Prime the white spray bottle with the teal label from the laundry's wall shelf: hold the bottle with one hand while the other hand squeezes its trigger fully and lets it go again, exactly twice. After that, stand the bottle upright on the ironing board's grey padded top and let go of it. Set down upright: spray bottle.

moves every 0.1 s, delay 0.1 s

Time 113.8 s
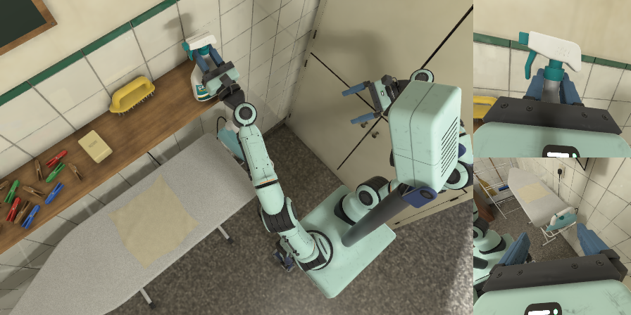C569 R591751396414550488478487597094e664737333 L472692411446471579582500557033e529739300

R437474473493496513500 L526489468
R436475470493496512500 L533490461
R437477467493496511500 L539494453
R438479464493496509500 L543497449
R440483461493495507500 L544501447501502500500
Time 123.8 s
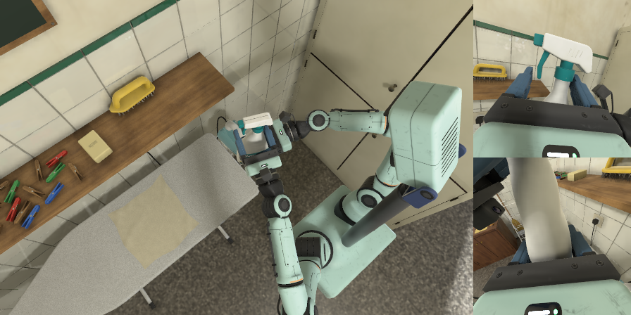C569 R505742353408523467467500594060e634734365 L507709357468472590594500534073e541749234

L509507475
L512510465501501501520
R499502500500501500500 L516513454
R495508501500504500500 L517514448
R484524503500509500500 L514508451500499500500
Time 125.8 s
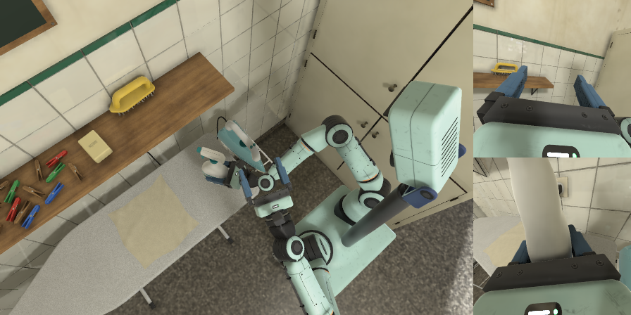C569 R471810359407523528528499596060e583757377 L513711329466472590593501536093e567760219

R495556500500503500500 L501500500
R498548500
R499537499
R500527499
R500516500
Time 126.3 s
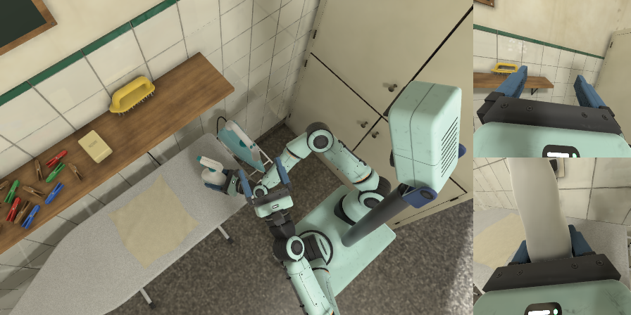C569 R469830359408523531532500595060e571771378 L513711329466472590593501536093e567760219

hold
R501501500
hold
R501499499
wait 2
R500501500
R501503500
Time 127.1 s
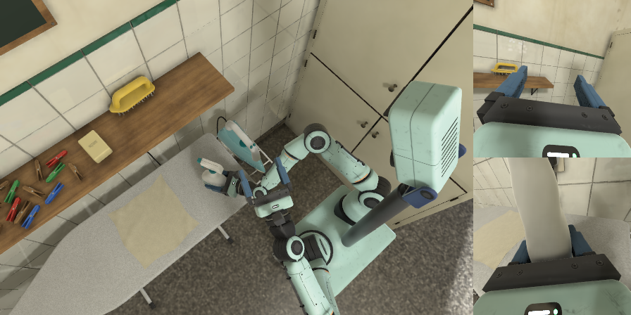C569 R469834359408523531532500595060e569774378 L513711329466472590593501536093e567760219

R501505500
R501506500
R500507499e497502498
R500507500
R500506499
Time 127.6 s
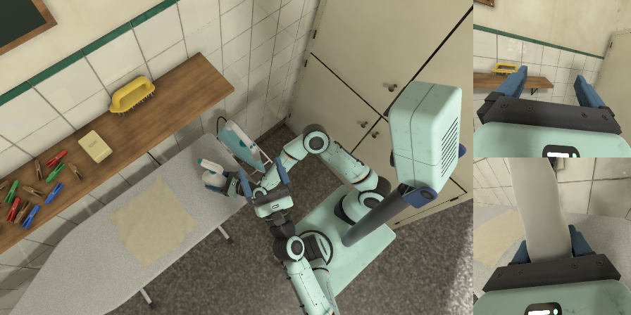C569 R469836360408523531532500595060e569775378 L513711329466472590593501536093e567760219

R501507500
R501510500
R500500500
hold
hold
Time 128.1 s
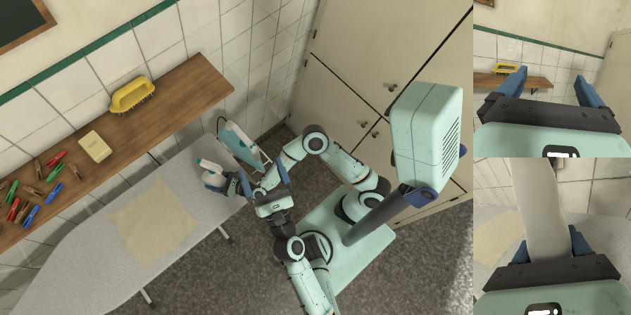C569 R469836360408523531532500595061e568776378 L513711329466471590593501536093e567760219

hold
hold
hold
R502500499500500500534
hold
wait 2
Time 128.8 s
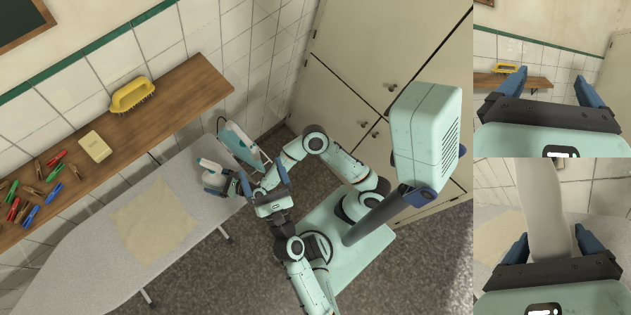C569 R469836359408523531532500595094e568775378 L513711329466471590593501536093e567760219

R501500500
R506497498
R513494496
R522490493
R530485490
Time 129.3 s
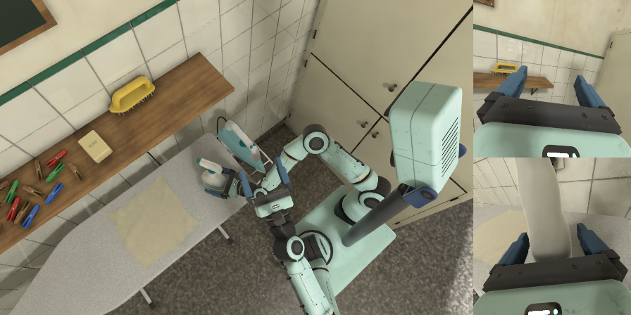C569 R470836359408523531532500595094e569774378 L513711329466472590593501536093e567760219

R537479487
R542473486
R544466485
R544462485
R539461487500500500500
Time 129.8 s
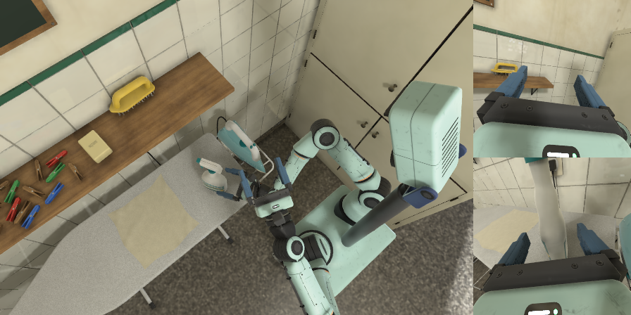C569 R484828354408523531532500595094e576765379 L513711329466471590593501536093e567760219

R532463489
R524468492
R518474494
R511483496
hold
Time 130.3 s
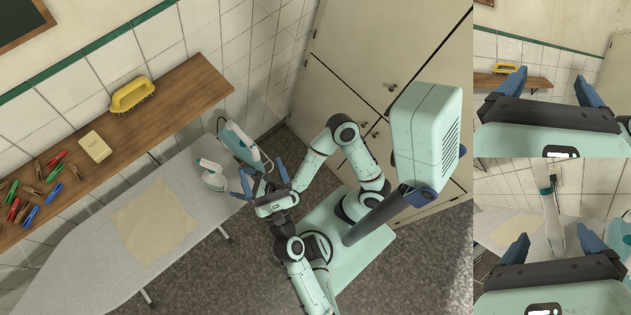C569 R497814350408523531532500595094e587753377 L513711329466471590593501536093e567760219

hold
hold
hold
hold
hold
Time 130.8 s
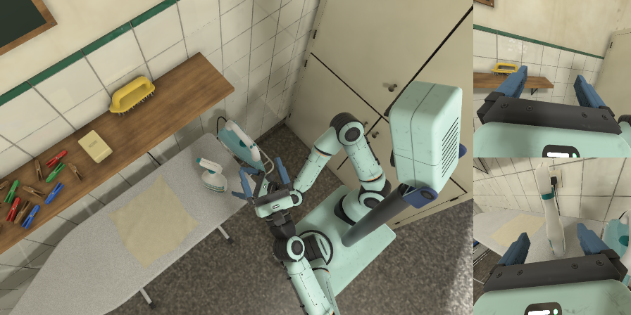C569 R498812350408523531532500595094e589751376 L513711329466471590593501536093e567760219

hold
hold
hold
hold
hold
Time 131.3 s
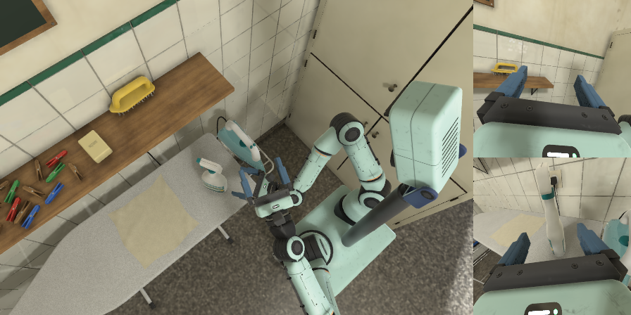C569 R498812350408523531532500595094e589751376 L513711329466471590593501536093e567760219

done
